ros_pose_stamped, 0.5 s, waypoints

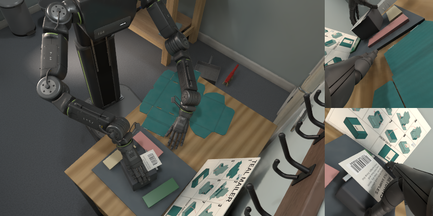R 678 -255 891, 0 0 -100, 100 -5 0, 81, tips 16 -25 94, 21 117 84, 5 114 90, -10 114 85, -24 98 78. L 634 7 808, 2 -3 -100, -50 87 -4, 25, tips 47 -87 62, 22 -120 81, 3 -129 85, -14 -120 85, -33 -101 75. Base. Camera 996 -456 1868, -40 39 -83, 62 78 7
right_pose: {position: {x: 0.6782, y: -0.2547, z: 0.8913}, orientation: {x: -0.726, y: -0.688, z: 0.000, w: 0.002}}
right_gripper: {position: 0.0806}
right_thumb: {thumb_x: 0.0160, thumb_y: -0.0250, thumb_z: 0.0942}
right_index: {index_x: 0.0206, index_y: 0.1167, index_z: 0.0844}
right_middle: {middle_x: 0.0048, middle_y: 0.1143, middle_z: 0.0896}
right_ring: {ring_x: -0.0096, ring_y: 0.1138, ring_z: 0.0853}
right_little: {little_x: -0.0239, little_y: 0.0984, little_z: 0.0776}
left_pose: {position: {x: 0.6337, y: 0.0065, z: 0.8075}, orientation: {x: -0.258, y: 0.966, z: -0.017, w: 0.005}}
left_gripper: {position: 0.0248}
left_thumb: {thumb_x: 0.0468, thumb_y: -0.0873, thumb_z: 0.0622}
left_index: {index_x: 0.0225, index_y: -0.1202, index_z: 0.0811}
left_middle: {middle_x: 0.0034, middle_y: -0.1290, middle_z: 0.0852}
left_ring: {ring_x: -0.0144, ring_y: -0.1198, ring_z: 0.0845}
left_little: {little_x: -0.0327, little_y: -0.1009, little_z: 0.0746}
base: {forward: 0.0000, left: 0.0000, turn_left: 0.000}

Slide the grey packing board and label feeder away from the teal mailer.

right_pose: {position: {x: 0.6713, y: -0.2586, z: 0.8848}, orientation: {x: -0.730, y: -0.683, z: 0.000, w: 0.002}}
right_gripper: {position: 0.0803}
right_thumb: {thumb_x: 0.0125, thumb_y: -0.0216, thumb_z: 0.0961}
right_index: {index_x: 0.0172, index_y: 0.1030, index_z: 0.0949}
right_middle: {middle_x: 0.0031, middle_y: 0.1044, middle_z: 0.0949}
right_ring: {ring_x: -0.0101, ring_y: 0.1090, ring_z: 0.0888}
right_little: {little_x: -0.0241, little_y: 0.0990, little_z: 0.0766}
left_pose: {position: {x: 0.6335, y: 0.0029, z: 0.8071}, orientation: {x: -0.258, y: 0.966, z: -0.020, w: 0.007}}
left_gripper: {position: 0.0241}
left_thumb: {thumb_x: 0.0464, thumb_y: -0.0868, thumb_z: 0.0629}
left_index: {index_x: 0.0224, index_y: -0.1197, index_z: 0.0817}
left_middle: {middle_x: 0.0042, middle_y: -0.1281, middle_z: 0.0869}
left_ring: {ring_x: -0.0144, ring_y: -0.1207, ring_z: 0.0826}
left_little: {little_x: -0.0331, little_y: -0.1029, little_z: 0.0717}
base: {forward: 0.0001, left: 0.0001, turn_left: 0.000}
